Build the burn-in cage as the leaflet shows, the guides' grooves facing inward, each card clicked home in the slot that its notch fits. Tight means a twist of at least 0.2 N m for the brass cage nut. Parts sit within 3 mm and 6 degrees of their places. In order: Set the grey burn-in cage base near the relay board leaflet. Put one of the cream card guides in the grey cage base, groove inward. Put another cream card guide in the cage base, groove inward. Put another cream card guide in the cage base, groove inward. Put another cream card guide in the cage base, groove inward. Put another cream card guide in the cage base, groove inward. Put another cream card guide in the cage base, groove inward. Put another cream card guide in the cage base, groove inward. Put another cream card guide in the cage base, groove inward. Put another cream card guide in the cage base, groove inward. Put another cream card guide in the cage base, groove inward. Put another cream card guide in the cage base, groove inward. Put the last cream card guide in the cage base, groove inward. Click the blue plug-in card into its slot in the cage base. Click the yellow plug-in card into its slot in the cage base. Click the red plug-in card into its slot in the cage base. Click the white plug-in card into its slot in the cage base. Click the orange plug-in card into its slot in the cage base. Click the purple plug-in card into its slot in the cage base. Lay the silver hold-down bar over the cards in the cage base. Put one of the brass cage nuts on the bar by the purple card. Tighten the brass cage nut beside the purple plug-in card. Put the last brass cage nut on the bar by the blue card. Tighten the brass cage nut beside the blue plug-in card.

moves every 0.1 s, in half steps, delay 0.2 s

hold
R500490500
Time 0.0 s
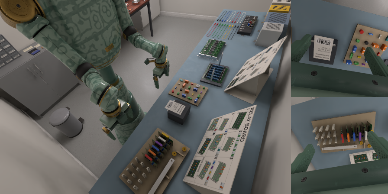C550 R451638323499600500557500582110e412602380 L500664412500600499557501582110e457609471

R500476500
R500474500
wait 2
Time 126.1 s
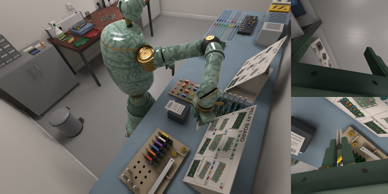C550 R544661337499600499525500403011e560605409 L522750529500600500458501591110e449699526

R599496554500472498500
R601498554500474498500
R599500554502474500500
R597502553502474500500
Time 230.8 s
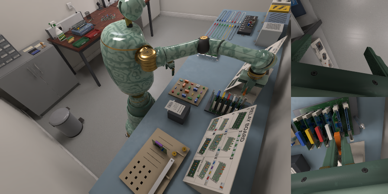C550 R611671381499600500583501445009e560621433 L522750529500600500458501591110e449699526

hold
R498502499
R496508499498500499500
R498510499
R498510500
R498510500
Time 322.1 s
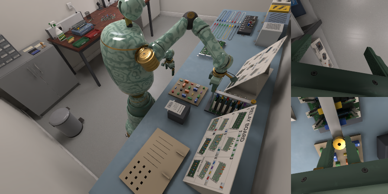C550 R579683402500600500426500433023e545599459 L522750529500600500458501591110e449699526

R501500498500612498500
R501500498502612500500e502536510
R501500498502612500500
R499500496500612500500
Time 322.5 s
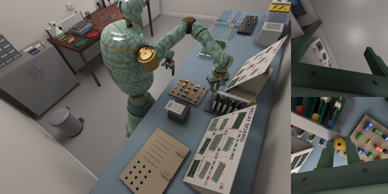C550 R579683402500600500400500508023e545608463 L522750529500600500458501591110e449699526

R500500498500610500500e500536508
R500500498500610500500
R500500498500612500500
R498500499502612500500e499536504
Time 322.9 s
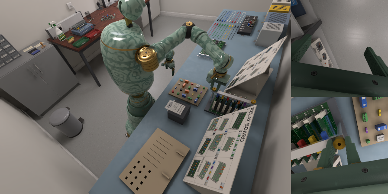C550 R579683402500600500438500579023e545616465 L522750529500600500458501591110e449699526

R498500499502612500500
R498500500502612500500
R498500500502612501500e500534498
R498500500502612501500
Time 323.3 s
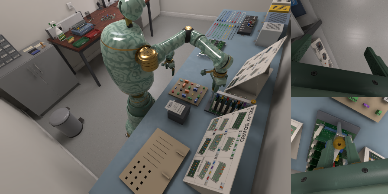C550 R579683401501600500516500599023e544624465 L522750529500600500458501591110e449699526

R499500502502612500500
R499500502502612500500e499534496
R500500502504604499500
R500500502501564498500
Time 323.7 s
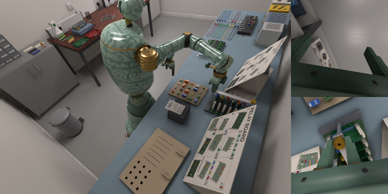C550 R579683401500600500589500546023e544632465 L522750529500600500458500591110e449698526

R501500504501524498500
hold
hold
R500500500500500500500
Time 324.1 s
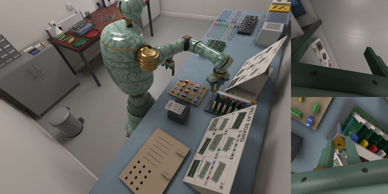C550 R579683401500600500598500518023e543635465 L522750529500600500458501591110e449698526

hold
hold
hold
R500500500500500500500
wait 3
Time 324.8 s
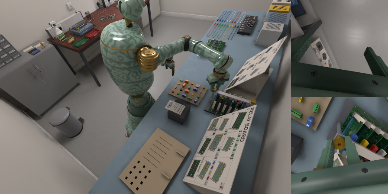C550 R579683401500600499599500517023e544635465 L522750529500600500458501591110e449699526

R500500500500496500510
R500500502501482498509
R501500504502462500500
R500498502500432500500
R500498500500406500500
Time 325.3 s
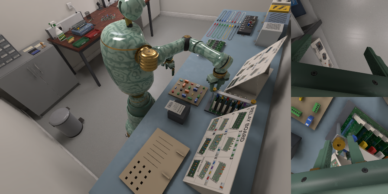C550 R579684402500600500593499536032e544634465 L522750529500600500458501591110e449699526

R498498499500394500500e503460503
R498498499498392499500
R498498500498392499500
R500500500498392500500e502462500
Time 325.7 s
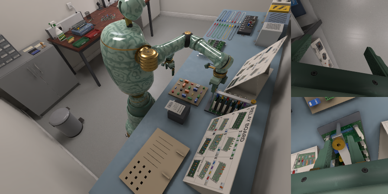C550 R579683401501600501550499587032e544627465 L522750529500600500458501591110e449698526

R500500500498390500500
R500498498498390500500
R498498499498392500500
R498498500500392500500e501462496
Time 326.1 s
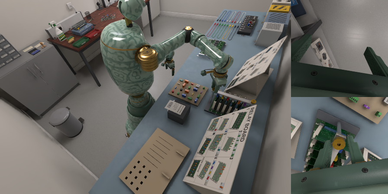C550 R579684402500600500472500596032e545619465 L522750529500600500458501591110e449698526

R498498500500392500500
R500498498498392499500e500460492
R500500498498392499500
R498500500498392500500
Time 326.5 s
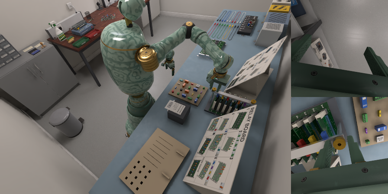C550 R579683401500600500412500547032e545611463 L522750529500600500458501591110e449699526

R498498500498390500500e501462485
R500498500500390500500
R500498498500392500500
R500500498498392500500
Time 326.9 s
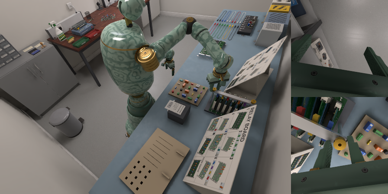C550 R579683402500600500405500468032e545603461 L522750529500600500458501591110e449698526

R498498500498392499500e497458480
R498498500500392498500
R498498499500392500500
R500500498498390500500
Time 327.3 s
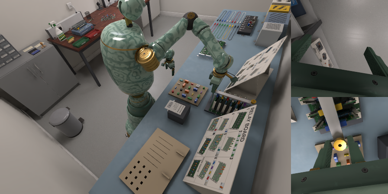C550 R579683401501600500467500406032e545595456 L522750529500600500458501591110e449698526

R500500500498392500500
R498498500500392500500e499456459
R498498500500392500500
R500498498500392500500
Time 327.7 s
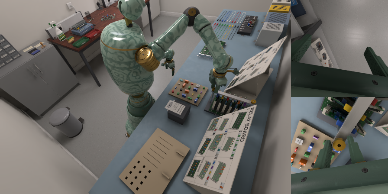C550 R579683402501600500545500411032e544586450 L522750529500600500458501591110e449699526

R500498500500392500500
R498500500500392500500
R498500499500392500500
R498498500500398500500
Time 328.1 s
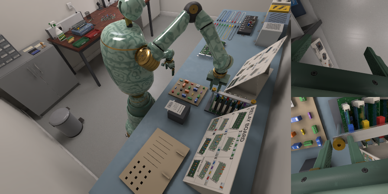C550 R579684402501600500596499470032e543578440 L522750529500600499458501591110e449699526

R500498500500436500500
R500500500500478500500
hold
hold
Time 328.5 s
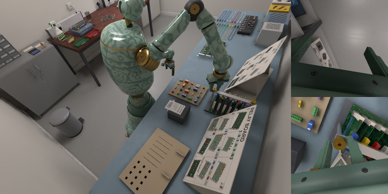C550 R579683401501600501600499509032e543574433 L522750529500600500458501591110e449699526

R498498500500546500468
R498498500500592500500
R500498500500610500500
R500498500500612500500
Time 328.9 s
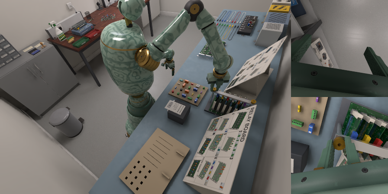C550 R579684401501600500594500466022e543576438 L522750529500600500458501591110e449699526

R500498500500612500500
R500498500500610500500
R502498500500610500500
R502498500500612500500
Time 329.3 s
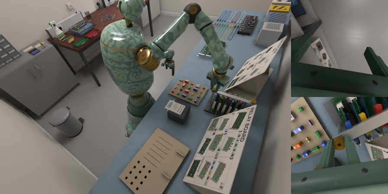C550 R579684402501600500539500408022e544585448 L522750529500600500458501591110e449699526

R502498500500612500500
R502498500500610500500
R502498500500610500500e502540524
R502498500500610500500
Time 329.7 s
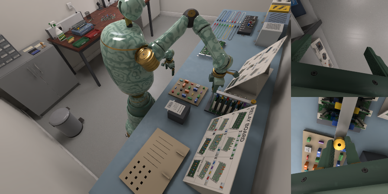C550 R579684402501600500469500405022e545594456 L522750529500600500458501591110e449699526

R501498498500612500500
R501498498502612500500e502538516
R501498498502612500500
R501498498502610500500
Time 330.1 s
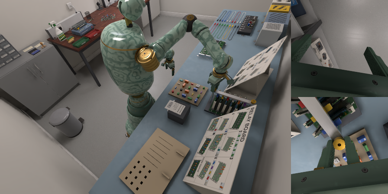C550 R579684402500600500409500458022e545603461 L522750529500600499458501591110e449699526

R501498498500610500500e500534510
R501498498500612500500
R501498498500612500500
R500498498502612500500e500536508
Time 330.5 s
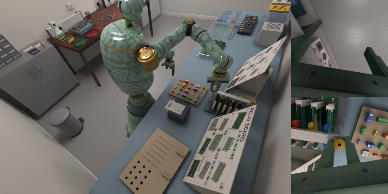C550 R579684402500600500408500538022e545611464 L522750529500600500458501591110e449698526

R500498498502612500500
R500498500502612500500e499532504
R500498500502612500500
R500498500502612500500
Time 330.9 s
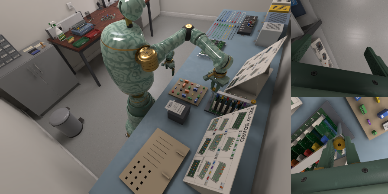C550 R579684402500600500465500594022e545619465 L522750529500600500458501591110e449699526

R500498500502610500500e500532500
R500498500502612500500
R500498502502612500500
R500498502504612499500e499532496
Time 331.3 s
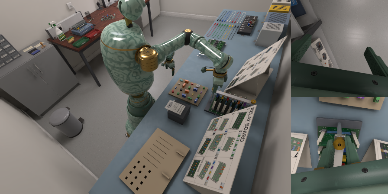C550 R579684401500600500545500589022e544627465 L522750529500600500458501591110e449699526

R500498502504610499500
R500498502502602500500
R500498502501566498500
hold
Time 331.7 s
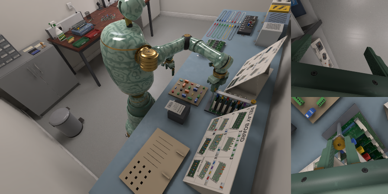C550 R579684401500600500597500523022e543635465 L522750529500600500458501591110e449698526

R502498501501504498500
hold
R500500500500500500500
hold
hold
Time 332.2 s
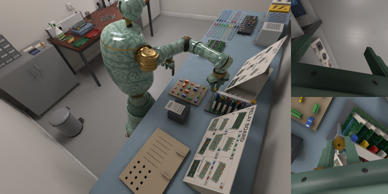C550 R579684401500600500598500518022e543636464 L522750529500600500458501591110e449698526

hold
R500498502501482498510
R501498504501462498500
R501498504500432498500
R498500500498406500500
R498500499498392500500e504462501
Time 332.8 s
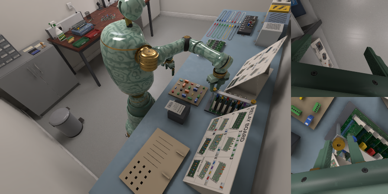C550 R579684402501600500593499536032e543634465 L522750529500600500458501591110e449698526

R500500498500392500500
R500498500500392500500
R498498499498392500500e502462501
R498498499498392499500
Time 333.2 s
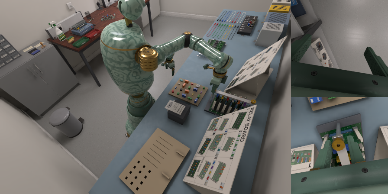C550 R579684402500600501531499595032e544626465 L522750529500600500458501591110e449698526

R498498500498392499500
R500498498498390500500e501464496
R500500498498390500500
R500500498498392500500
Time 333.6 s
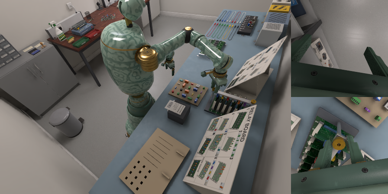C550 R579684402501600500463500593032e545619465 L522750529500600500458501591110e449699526

R498500500498392500500e501462494
R498498500500392500500
R498498500500392500500
R498498500498392499500
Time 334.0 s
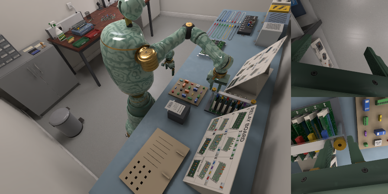C550 R579684402500600500404500528032e545611463 L522750529500600500458501591110e449699526

R500498500498392499500e498462490
R500498500498390500500
R500498498500390500500
R498500499500392500500
